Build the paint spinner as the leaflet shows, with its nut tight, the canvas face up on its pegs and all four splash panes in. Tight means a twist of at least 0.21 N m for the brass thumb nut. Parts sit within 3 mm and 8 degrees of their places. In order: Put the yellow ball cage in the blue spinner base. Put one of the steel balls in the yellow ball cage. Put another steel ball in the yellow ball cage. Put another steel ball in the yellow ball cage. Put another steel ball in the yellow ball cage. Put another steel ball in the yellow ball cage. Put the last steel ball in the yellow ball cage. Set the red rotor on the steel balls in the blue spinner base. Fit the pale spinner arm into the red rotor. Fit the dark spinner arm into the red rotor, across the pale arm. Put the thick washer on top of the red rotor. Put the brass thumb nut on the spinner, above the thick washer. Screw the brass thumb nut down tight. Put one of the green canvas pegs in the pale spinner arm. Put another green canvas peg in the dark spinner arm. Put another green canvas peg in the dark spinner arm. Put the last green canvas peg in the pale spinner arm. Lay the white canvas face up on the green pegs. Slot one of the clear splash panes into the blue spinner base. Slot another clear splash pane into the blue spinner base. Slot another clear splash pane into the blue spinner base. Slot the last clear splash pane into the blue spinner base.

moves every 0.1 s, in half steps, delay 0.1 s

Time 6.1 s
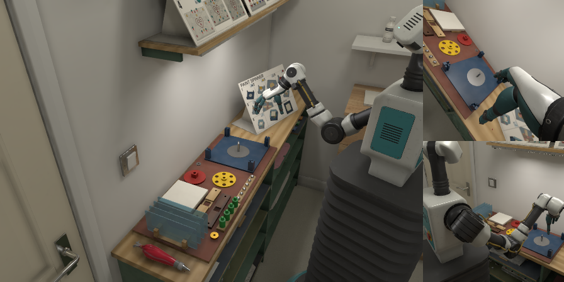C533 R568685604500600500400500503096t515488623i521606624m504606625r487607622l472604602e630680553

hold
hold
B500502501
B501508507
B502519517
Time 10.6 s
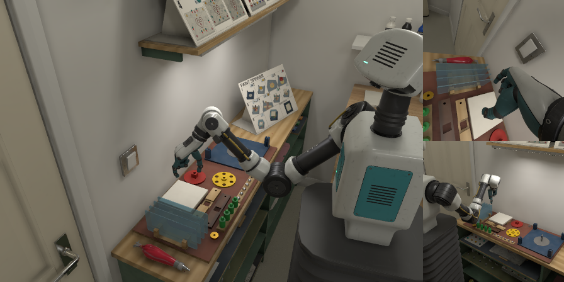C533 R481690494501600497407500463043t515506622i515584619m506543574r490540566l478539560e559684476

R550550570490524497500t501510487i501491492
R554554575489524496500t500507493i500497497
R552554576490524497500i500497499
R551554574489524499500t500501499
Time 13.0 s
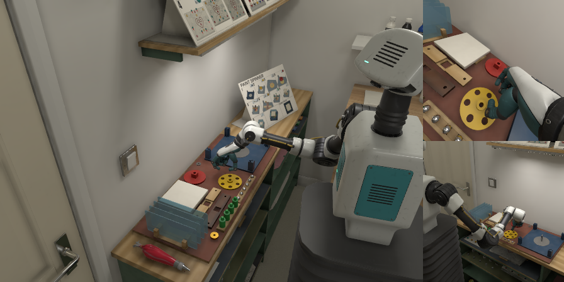C533 R515728545495596473402500518022t516521606i517573607m506544575r490540566l478539560e613685520

hold
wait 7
R508496491
R519496485
R524498481
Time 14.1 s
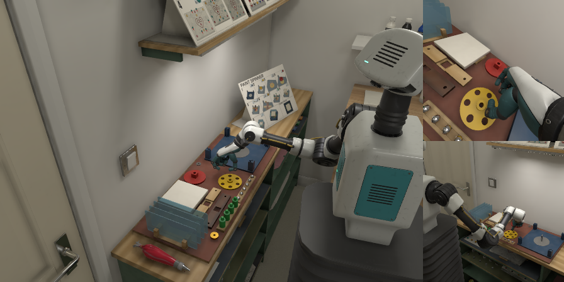C533 R515728545495596473402500518022t516521606i517573607m506544575r490540566l478539560e614685520

R524498481
R520498484
R516498488
R508498491498500501500
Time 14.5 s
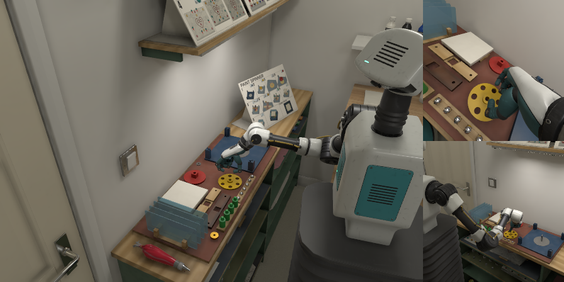C533 R520728542495596473402500518022t516521606i517573607m506544575r490540566l478539560e621684521

hold
hold
hold
hold
R499510498
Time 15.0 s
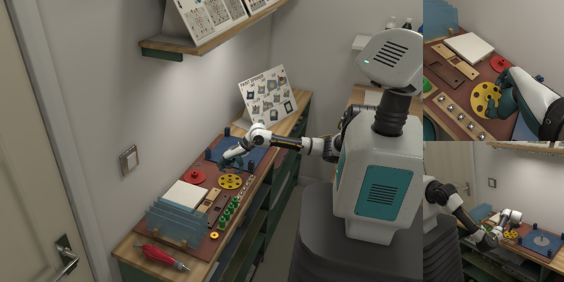C533 R521729541495596473402500518022t516521606i517573607m506544575r490540566l478539560e622684522

R499522498
R499530498
R499532498
R500528497
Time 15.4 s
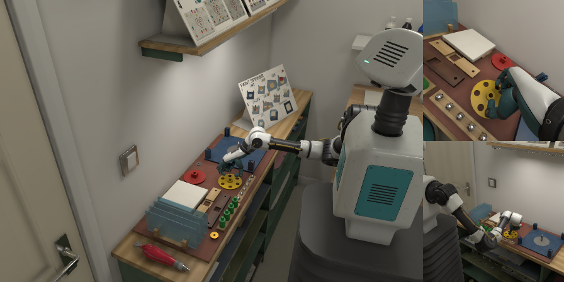C533 R521734541495596472402500518022t516521606i517573607m506544575r490540566l478539560e621686520

R500524497
R500518497
R500514497
hold
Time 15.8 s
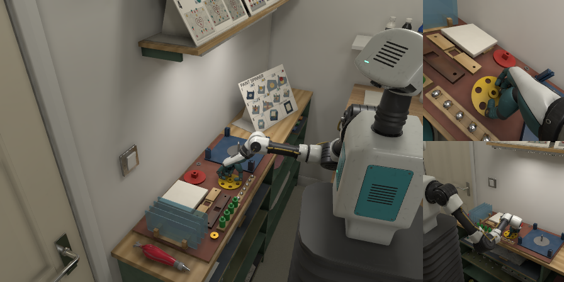C533 R521739541495596472402500518022t516521606i517573607m506544575r490540566l478539560e620688517

hold
hold
Rt501505500i500496500
hold
Ri501496500
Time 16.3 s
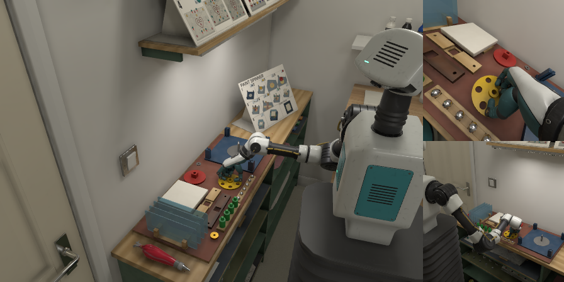C533 R521740541495596473402500518019t517524606i517571607m506544575r490540566l478539560e620688516

Ri500496500
Rt500501500i500496500
Rt500502500i500496500
Rt500503500i500496500
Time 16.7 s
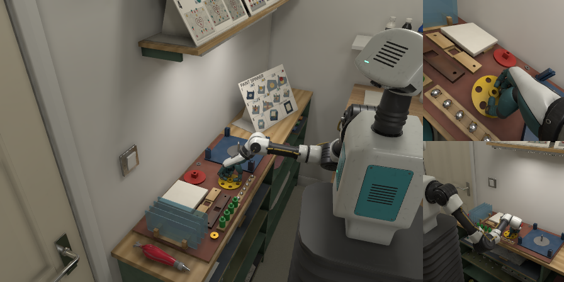C533 R521740541495596473402500518013t517527606i517566607m506544575r490540566l478539560e620688516

Rt500503500i500498500
Rt500500499m500500499r500500499l501500499
Rt500502499i500497499m500500498r500500498l501500498
Rt500504498i501495498m500500497r500500497l501500497
Rm500500497r500500497
Rt501506498i501493498m500500497r500500497l501500497
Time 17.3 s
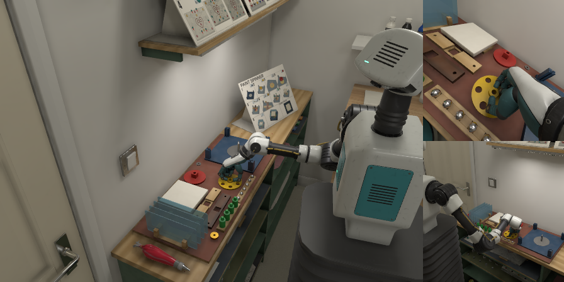C533 R521740541495596473402500518011t517528606i518564607m506544572r490540564l479539558e620688516

Rm500500497r500500497
Rm500500497r500500497l500500498
Rm500500497r500500497l500500498
Rm500500497l500500498
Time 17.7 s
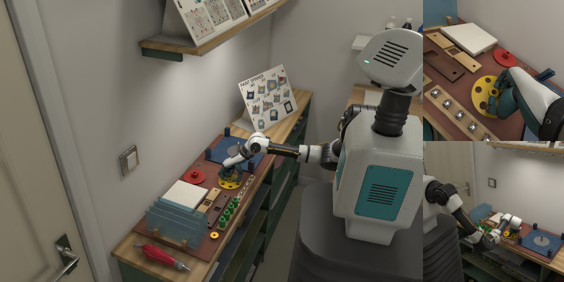C533 R521740541495596473402500518011t518529606i518564608m506544568r490540560l479539555e620688516

R499494498i501493497m500500497r500501497l500501498
R499484498
R499470498m500501498l500501499
R502458499502502499500m500501498r499501499l500501499
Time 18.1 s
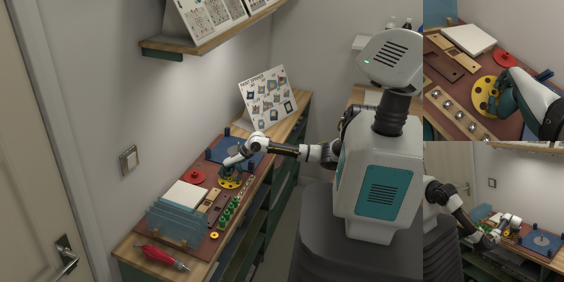C533 R521738541495596473402500518010t518529607i518564608m506544565r490541557l479540552e620688517

R502450506
R504442518500504500500
R509444537500508500500r500502499l500501499
R513456558500514500500
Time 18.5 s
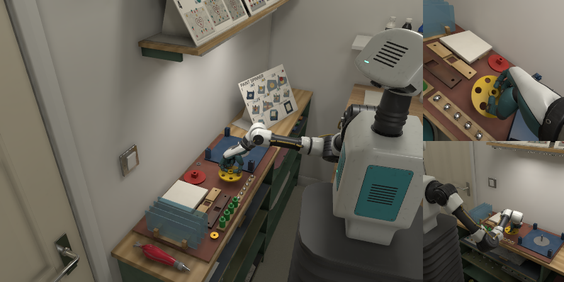C533 R521728544494596473402500521011t518529607i518564608m506545563r490541557l478541551e622683522

R518468578500518500500
R521478591498520501500
R523482597500520500500
R521482598501522502500
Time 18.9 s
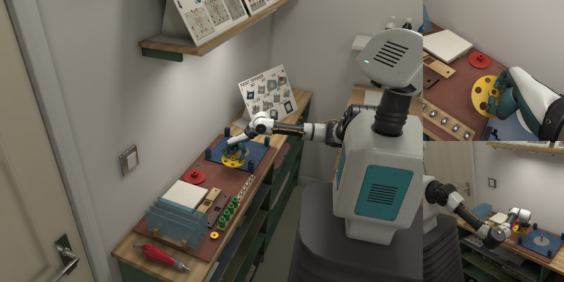C533 R525722561491596473406500533011t518529607i518564608m506545563r490543556l478542551e626673532

R522482595501522502500
R521484588500520500500
R519486579502518499500
R516486572502516499500
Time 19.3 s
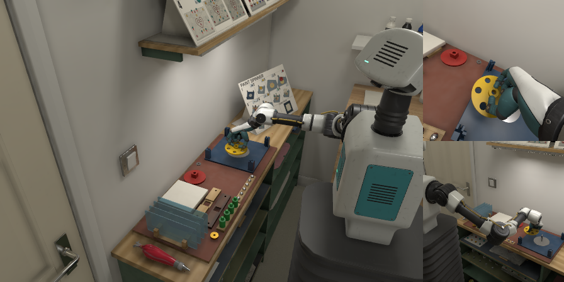C533 R529719581487596475412500547011t518529607i518564608m506545563r490543556l478542551e624666536

R514488563500514500500
R512488554501512502500
R512492544503510500500
R510496535502510499500
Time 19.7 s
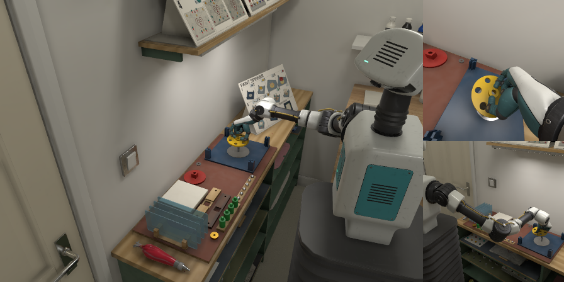C533 R532718595484596477417499555011t518529607i518564608m506545563r490543556l478542551e620664538

R506504523
R503510510
R500510500
hold
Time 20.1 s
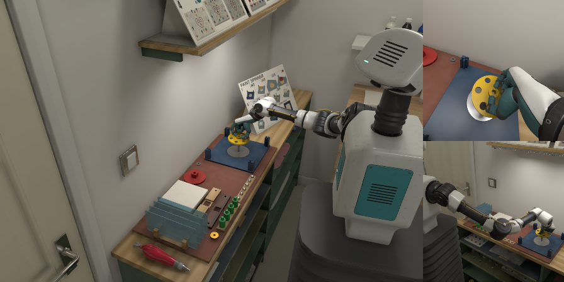C533 R533720600484596477419500558011t518529607i518564608m506545563r490543556l478542551e616665538

hold
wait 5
R503494498
hold
hold
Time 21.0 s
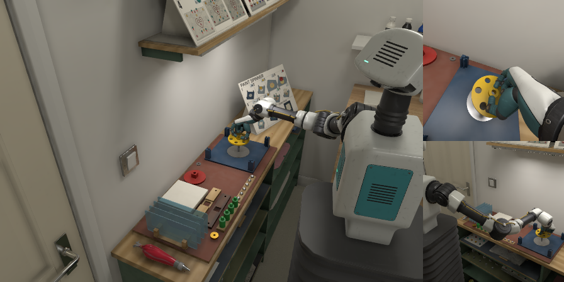C533 R533720600484596478419500558011t518529607i518564608m506545563r490543556l478542551e615665538

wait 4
R501496494500502500500
R501498494498504501500
R499500493497504500500
R499500493497504500500
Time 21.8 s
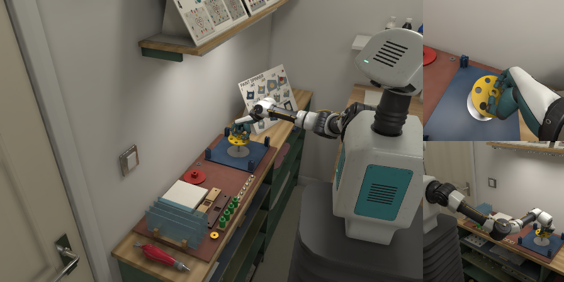C533 R533720599483596477419500559011t518529607i518564608m506545563r490543556l478542551e616665538

R499500493497504500500
R499502493497504500500
R499502493499504498500
R501504494
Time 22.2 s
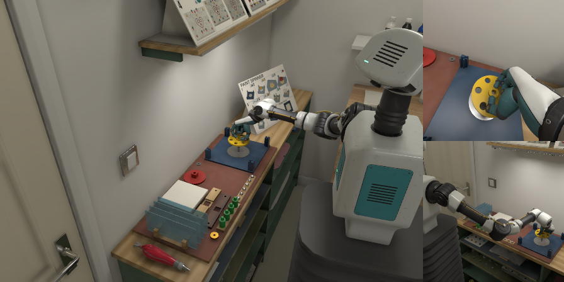C533 R533721599483595476421502562011t518529607i518564608m506545563r490543556l478542551e616666537

R502506496
R500508497
R500506497
R500506497
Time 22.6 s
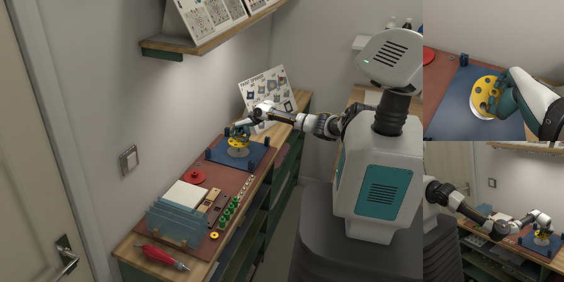C533 R533723598483595476422502562011t518529607i518564608m506545563r490543556l478542551e615667536

R500508497
R500508497
R502506496
R502506496
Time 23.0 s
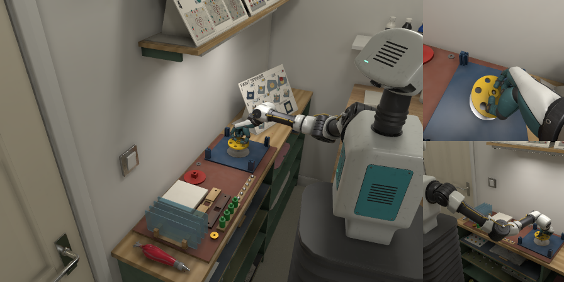C533 R533726598483595476422502562011t518529607i518564608m506545563r490543556l478542551e614668536

R500506497
R500506497
R500506497
R502508496
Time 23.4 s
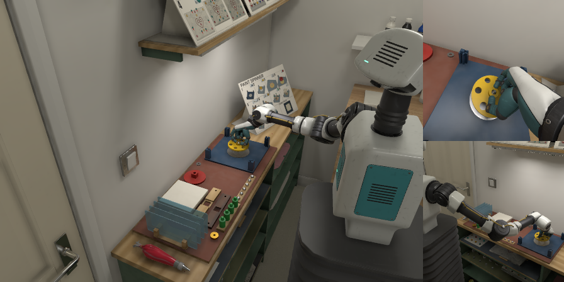C533 R533728598483596476422502562011t518529607i518564608m506545563r490543556l478542551e613669535

R500506497
R500506497t499506498
R500506497
R502506496
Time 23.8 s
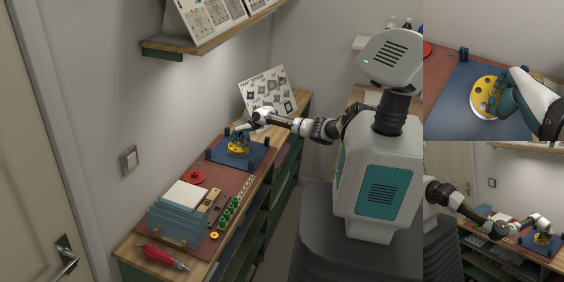C533 R533730598483595476422502562011t517529607i518564608m506545563r490543556l478542551e611670534

R500506497
R500506497
R500506497
R502506496
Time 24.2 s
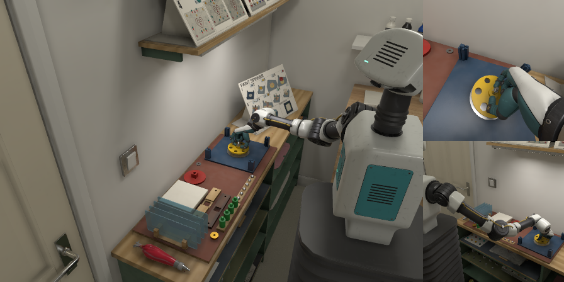C533 R533733598483595476422502562011t516529607i518564608m506545563r490543556l478542551e610671534

R502508496
R500508497
R500506497
R500506497
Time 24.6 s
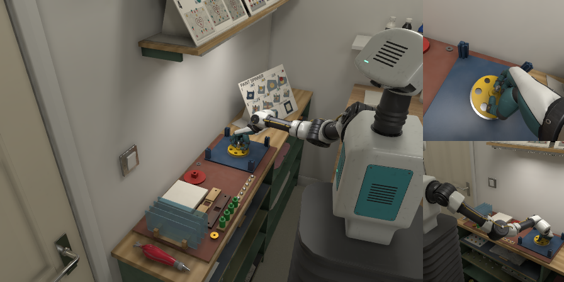C533 R533735598483595476422502562011t516529607i518564608m506545563r490543556l478542551e609672533

hold
R502500496
R500496497
hold
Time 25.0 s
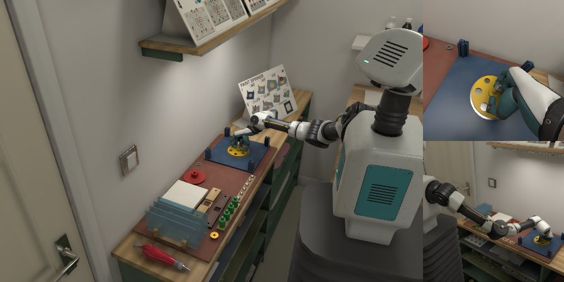C533 R533736598483596476422502562011t516529607i518564608m506545563r490543556l478542551e608672533

hold
R502496496t501506497
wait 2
R500496497500502500500
R500496497500504500500
